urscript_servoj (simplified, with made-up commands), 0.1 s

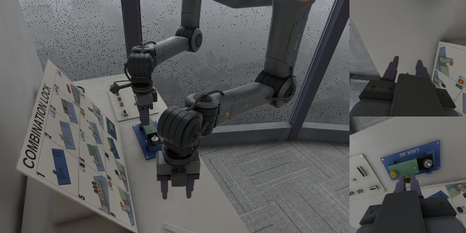R joints 1 -7 -33 93 -35 -100 -107, 338 41 81, 0 -1 -100, 9 100 -1, 17. L joints -11 0 15 111 17 -101 41, 347 365 90, 0 0 -100, 95 -32 0, 49. Torso joints 561. Base. Camera 494 698 595, -31 -74 -60, -93 37 2
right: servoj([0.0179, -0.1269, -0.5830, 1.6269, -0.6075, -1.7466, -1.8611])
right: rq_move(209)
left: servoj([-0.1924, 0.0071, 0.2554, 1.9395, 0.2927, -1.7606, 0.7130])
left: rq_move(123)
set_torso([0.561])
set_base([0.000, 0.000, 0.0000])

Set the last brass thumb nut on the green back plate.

right: servoj([0.0312, -0.1516, -0.6088, 1.5804, -0.7333, -1.7376, -2.0290])
right: rq_move(225)
